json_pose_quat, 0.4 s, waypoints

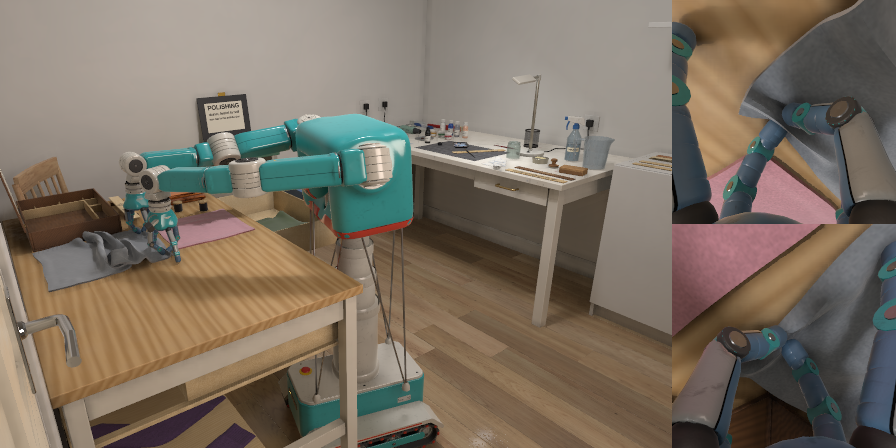R 658 -184 816, 4 1 -100, 91 41 4, 0, tips 0 -7 123, 80 0 120, 0 7 123, -81 0 120. L 589 15 811, 2 0 -100, 92 40 2, 1, tips 0 8 120, 75 0 122, 0 -6 118, -83 0 119. Base. Camera 551 1429 1383, -30 -89 -35, -94 33 -2
{"right": {"position": [0.658, -0.184, 0.816], "rotation": [0.011, 0.543, 0.840, 0.016], "gripper": 0.000, "thumb": [0.000, -0.007, 0.123], "index": [0.080, 0.000, 0.120], "middle": [0.000, 0.007, 0.123], "ring": [-0.081, 0.000, 0.120]}, "left": {"position": [0.589, 0.015, 0.811], "rotation": [0.008, 0.547, 0.837, 0.007], "gripper": 0.001, "thumb": [0.000, 0.008, 0.120], "index": [0.075, 0.000, 0.122], "middle": [0.000, -0.006, 0.118], "ring": [-0.083, 0.000, 0.119]}, "base": [0.000, 0.000, 0.000]}

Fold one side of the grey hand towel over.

{"right": {"position": [0.657, -0.185, 0.827], "rotation": [0.011, 0.543, 0.839, 0.015], "thumb": [0.000, 0.017, 0.105], "index": [0.076, 0.000, 0.121], "middle": [0.000, -0.027, 0.093], "ring": [-0.076, 0.000, 0.122]}, "left": {"position": [0.589, 0.016, 0.822], "rotation": [0.007, 0.547, 0.837, 0.008], "gripper": 0.000, "thumb": [0.000, -0.009, 0.108], "index": [0.076, 0.000, 0.121], "middle": [0.000, 0.017, 0.099], "ring": [-0.079, 0.000, 0.120]}, "base": [0.000, 0.000, 0.001]}
